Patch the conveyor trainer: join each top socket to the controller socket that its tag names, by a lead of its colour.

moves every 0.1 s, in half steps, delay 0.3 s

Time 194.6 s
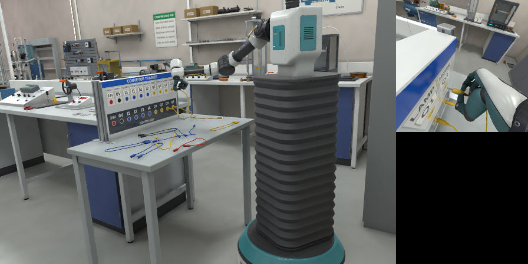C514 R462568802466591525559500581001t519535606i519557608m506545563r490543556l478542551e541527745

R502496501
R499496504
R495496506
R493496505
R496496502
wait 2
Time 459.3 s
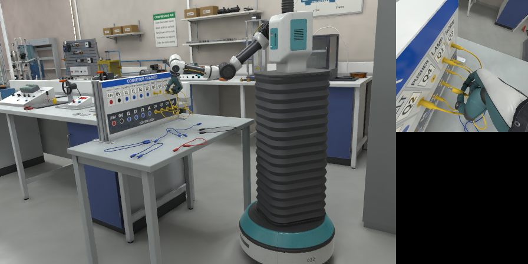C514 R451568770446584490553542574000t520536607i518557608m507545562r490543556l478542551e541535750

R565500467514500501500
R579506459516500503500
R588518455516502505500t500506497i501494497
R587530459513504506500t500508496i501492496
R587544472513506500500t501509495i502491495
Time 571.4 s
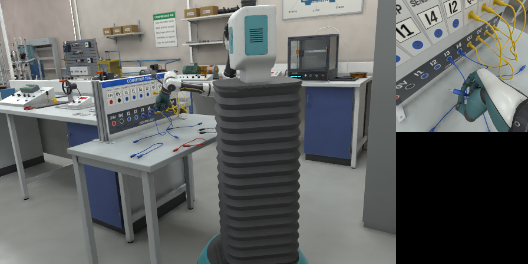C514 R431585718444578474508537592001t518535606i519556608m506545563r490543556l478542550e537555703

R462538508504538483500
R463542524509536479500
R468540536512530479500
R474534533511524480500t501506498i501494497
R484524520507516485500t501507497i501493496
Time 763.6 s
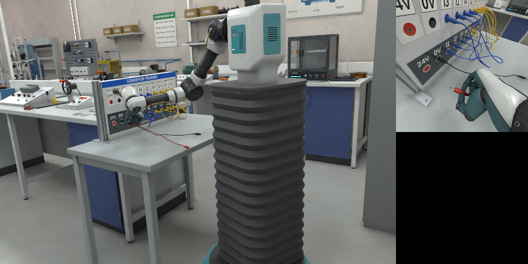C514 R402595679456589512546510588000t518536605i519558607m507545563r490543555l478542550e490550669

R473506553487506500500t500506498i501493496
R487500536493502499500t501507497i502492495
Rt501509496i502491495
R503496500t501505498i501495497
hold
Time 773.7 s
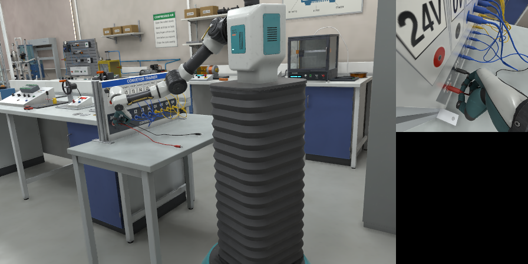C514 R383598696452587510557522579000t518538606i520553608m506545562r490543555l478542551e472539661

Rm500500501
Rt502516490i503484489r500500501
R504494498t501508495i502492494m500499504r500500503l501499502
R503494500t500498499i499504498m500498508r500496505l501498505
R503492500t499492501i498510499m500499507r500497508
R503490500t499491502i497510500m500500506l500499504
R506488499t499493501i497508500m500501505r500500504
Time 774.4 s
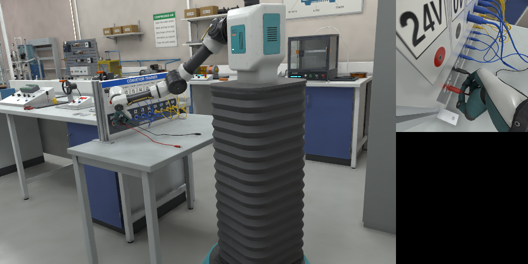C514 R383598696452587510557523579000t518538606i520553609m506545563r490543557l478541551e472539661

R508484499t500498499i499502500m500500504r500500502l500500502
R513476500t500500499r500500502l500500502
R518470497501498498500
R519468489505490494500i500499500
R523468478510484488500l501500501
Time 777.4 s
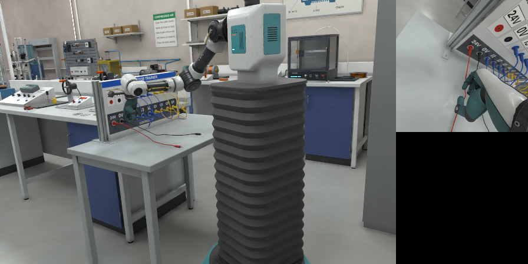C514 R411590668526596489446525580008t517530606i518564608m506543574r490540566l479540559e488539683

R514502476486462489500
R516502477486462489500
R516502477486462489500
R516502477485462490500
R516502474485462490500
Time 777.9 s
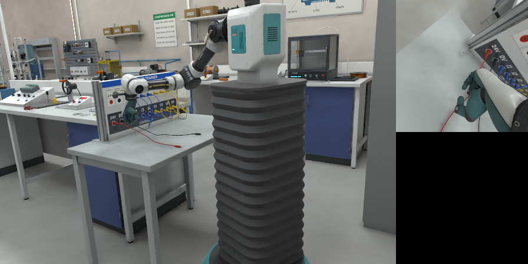C514 R414591663541591489428539557008t517530606i518564608m506543574r490540566l479540559e488537686

R517500475483462492500
R519500474483462492500
R517500475482462493500
R519500474482462493500
R519500474483462496500
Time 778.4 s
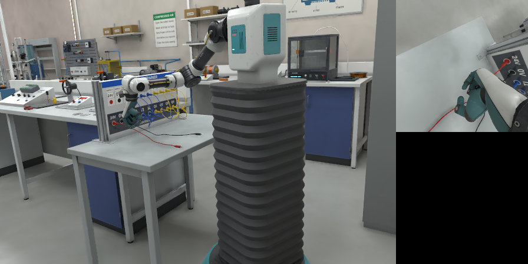C514 R418592658551586493418551527008t517530606i518564608m506543574r490540566l479540559e489535689

R519500474483462496500
R520500472481462498500
R521500474480464496500
R521500474478464498500
R521500474477464500500
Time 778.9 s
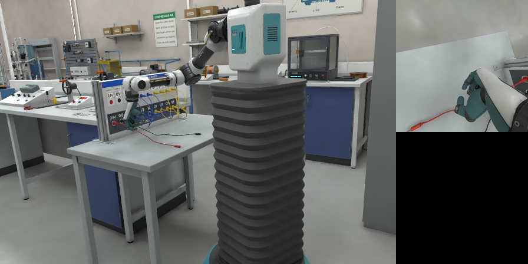C514 R423593652556583499418556493008t517530606i518564608m506543574r490540566l479540559e489532691

R520500472478464502500
R521500471478464502500
R523500472476466504500
R523500472476466504500
R521500474475468506500
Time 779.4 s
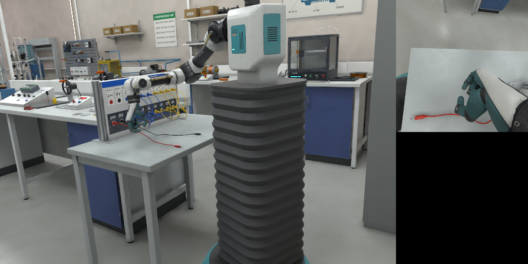C514 R428593646557582502426553459008t517530606i518564608m506543574r490540566l479540559e489530693

R520500475478472505500
R516500480481476505500
R513498484486484504500
hold
R504498495497498500500
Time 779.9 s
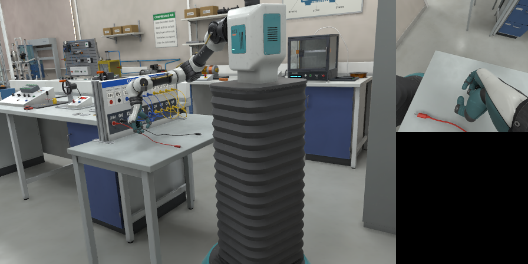C514 R432594640554584501439540431008t517530606i518564608m506543574r490540566l479540559e490528695

hold
hold
hold
hold
hold
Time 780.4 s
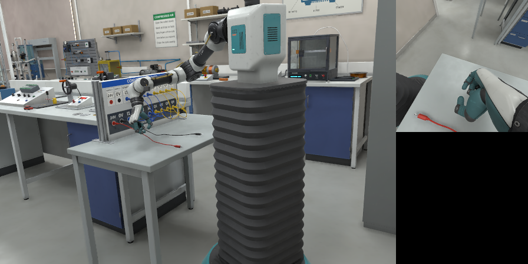C514 R434595638552585500444534424008t517530606i518564608m506543574r490540566l479540559e490528695

R500498497
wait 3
B499499497
B492497484
B483493466
B476490451
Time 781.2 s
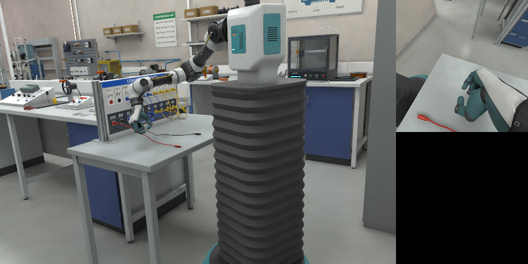C514 R434595638552585500444534425008t517530606i518564608m506543574r490540566l479540559e490529695

B475490448
B478491456
B486494472
hold
hold
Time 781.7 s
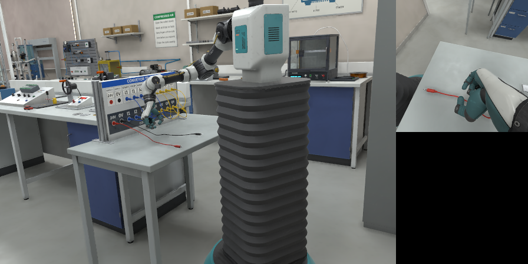C514 R446595664552585493434534433008t517530606i518564608m506543574r490540566l479540559e507528710

hold
hold
hold
hold
hold
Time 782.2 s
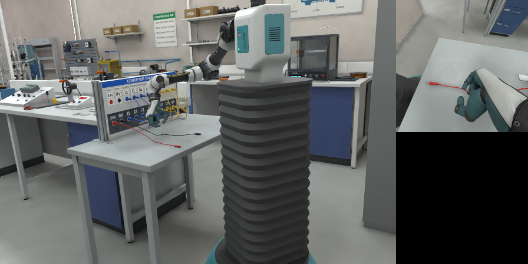C514 R448595668552585491432534435008t517530606i518564608m506543574r490540566l479540559e514529715

hold
hold
hold
hold
R506500489496496502500
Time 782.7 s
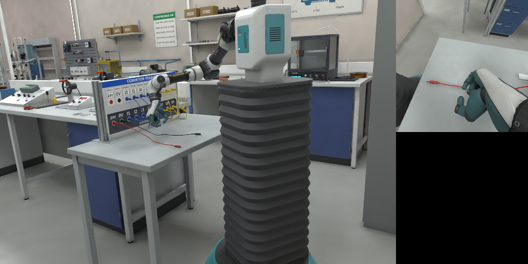C514 R449595669551585491432534435008t517530606i518564608m506543574r490540566l479540559e514529715

R512502476491492505500
R521508461484486507500
R527514450478482511500
R535524444474480513500
R539528439473482514500
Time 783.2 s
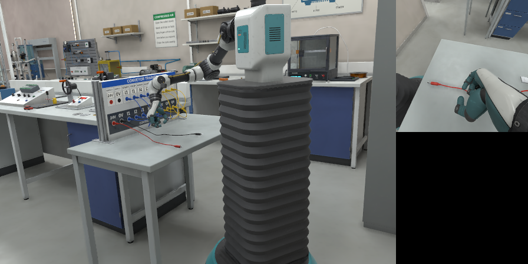C514 R450595666550586489434530432008t517530606i518564608m506543574r490540566l479540559e515529715

R538530443473484514500
R535532451476488514500
R529536464483494512500
R522540476489500507500
R512528489
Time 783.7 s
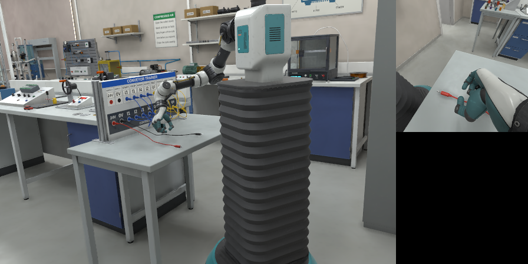C514 R458602653543587478443508418008t517530606i518564608m506543574r490540566l479540559e520535713

R504512495497502500500
hold
hold
R508508496
R516522493
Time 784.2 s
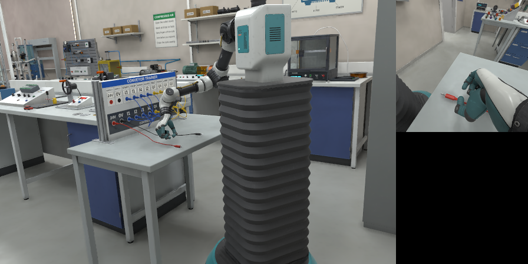C514 R462609649540587472443500418008t517530606i518564608m506543574r490540566l479540559e525541709

R522534489500498500500
R520540488
R516538490
R512534492
R508524493
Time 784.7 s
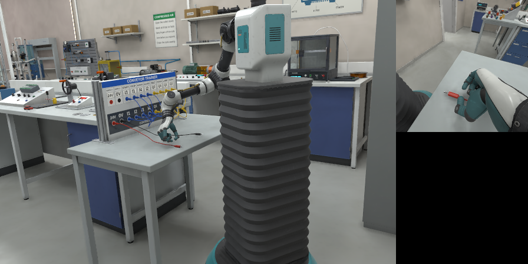C514 R464613648540587472444500417008t517530606i518564608m506543574r490540566l479540559e527543707

R507518495
hold
hold
Rt500505501i501495501
hold
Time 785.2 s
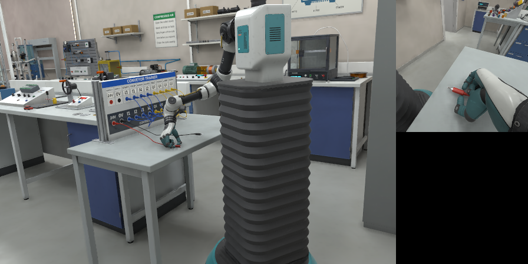C514 R467620647540587472444499417008t518530606i518564607m506543574r490540566l479540559e530548702

hold
Ri500495500
Ri500495500
Rt499499499i500498499
Rt500505497i501493497m500500498r500501498l500500498
R503504500t500510495i502489494m500500497r500500497
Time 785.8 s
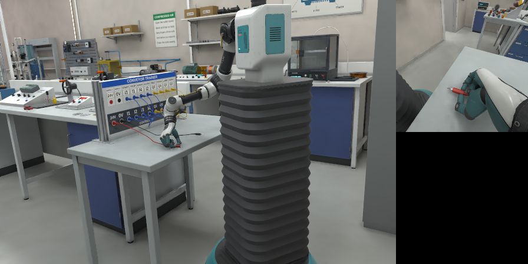C514 R467620647540587472444499417002t518534606i519559608m506543574r490540566l479540559e530548702

Rt501512494i502488493m500500497l500500497
Ri502489494m500500497r500500497
Rm500500497r500500497l501500498
Rm500500497r500500497l501501498
Rm500500497r500500497l500501498
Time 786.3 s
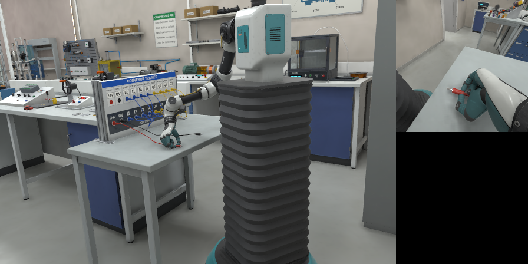C514 R467620647540587472444499417000t518535605i519556607m506543572r490540564l479540557e530548702

hold
Rm500500497r500500497l500500498
hold
Rm500500497r500501498l500501498
hold
R501498498
R501494498m500501499r499501499l500501499
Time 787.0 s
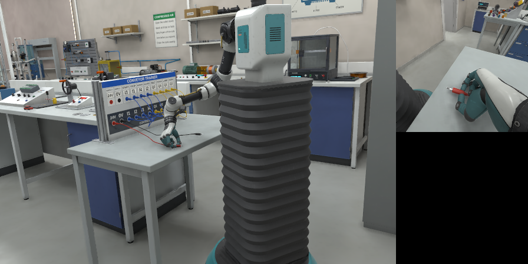C514 R467620647540587472444499417000t518536605i520556607m506543565r491540558l479540553e530548702

R500484500
R497470500t500507497i500492496r499501499
R493454502503500497500t500504499i500495498m500501499r500501499
R489440501503502493500t500504498r500502499
R483420505508508486500
R477402507514514480500
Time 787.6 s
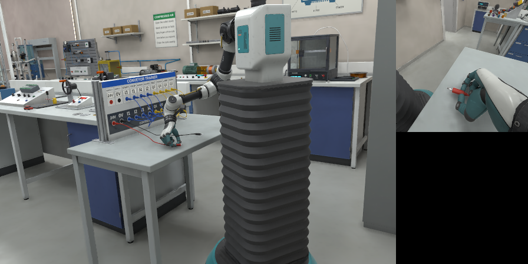C514 R467618647540587473444500417000t518536605i519556607m506544563r490542556l478542551e530547704

R471398510516520477500t501506497i501494497
R468408510518526478500t501507497i501493496
R470426512518532478500t501508496i501492495
R472444513516534480500t501507497i501493496
R474460513512536482500t500505498i501495498
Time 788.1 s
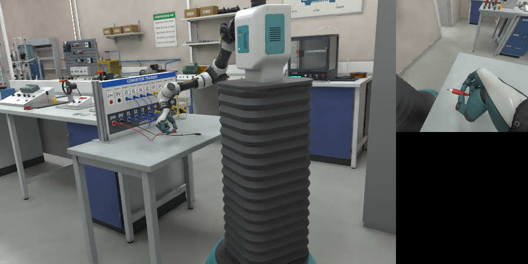C514 R462599649548584476438513422001t518535606i519556608m506545562r490543556l478542551e523535714

R476474514513538484500
R477484515510540485500
R477492515508540486500
R477496515507540488500
R477498512507540488500
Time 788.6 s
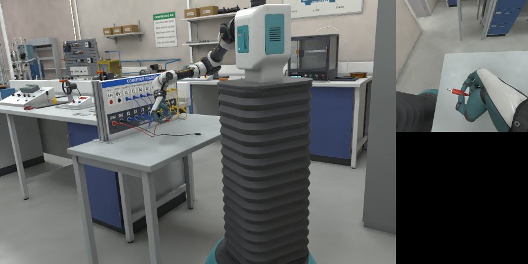C514 R456587652553580472423532445001t517535606i519556608m506545562r490543556l478542551e516523720

R476498514504540488500
R476500514503540490500
R476500514502542491500
R476502511501542493500
R476502511501542493500
